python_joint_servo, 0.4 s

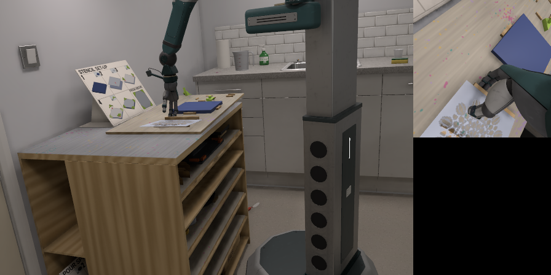R joints -18 76 79 25 88, 561 200 896, -21 56 -80, 28 -75 -60, 54, tips 15 12 124, 22 80 125, 5 81 125. Torso joints 906. Base. Camera -603 1275 1227, 64 -72 -28, -76 -64 -9
arm.servo_j([-0.319, 1.326, 1.373, 0.441, 1.528])
arm.gripper.move(0.054)
arm.move_thumb(0.015, 0.012, 0.124)
arm.move_index(0.022, 0.080, 0.125)
arm.move_middle(0.005, 0.081, 0.125)
torso.move(0.906)
base.move(0.000, 0.000, 0.000)

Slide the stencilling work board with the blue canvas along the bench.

arm.servo_j([-0.416, 1.320, 1.383, 0.439, 1.624])
arm.gripper.move(0.039)
arm.move_thumb(0.015, 0.011, 0.124)
arm.move_index(0.020, 0.073, 0.125)
arm.move_middle(0.004, 0.067, 0.122)
